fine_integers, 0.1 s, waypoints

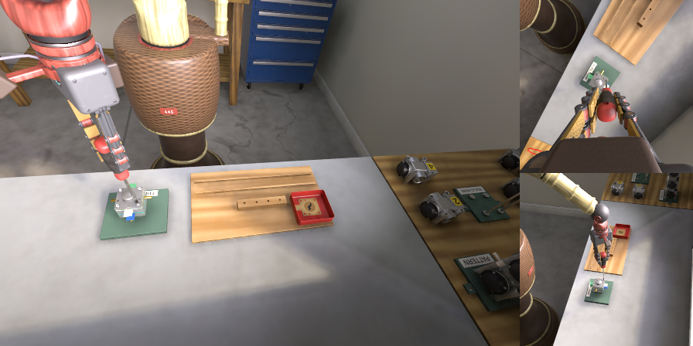R 631 -9 252, 2 -2 -100, 76 65 0, 30. Camera 952 172 601, -61 17 -77, 12 98 13
63083,-915,25164,13094,28289,-97,3036

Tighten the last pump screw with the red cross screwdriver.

63156,-804,24580,18831,24893,-67,2151
